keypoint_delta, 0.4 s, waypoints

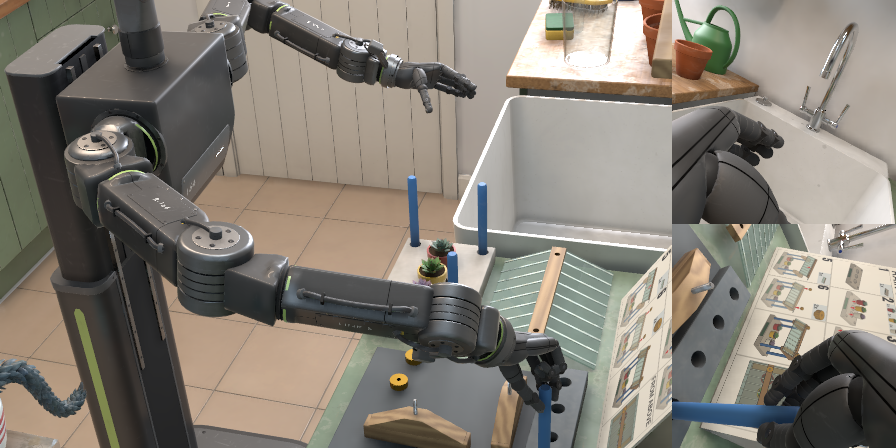R 188 895 972, 38 88 -29, 60 0 80, 10, tips 13 27 105, 20 50 106, 5 50 105, -8 34 55, -18 32 49. L 144 837 1738, 50 43 -76, -86 12 -50, 81, tips 13 10 103, 18 -89 104, 3 -90 105, -11 -90 102, -24 -88 86. Base. Camera 1043, -5 53 84, 100 8 0

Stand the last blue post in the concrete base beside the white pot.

R499472499507500509495500492t500510498i499495499m500494498r500500497l501500497 L500500500500500500500500500 B500500500
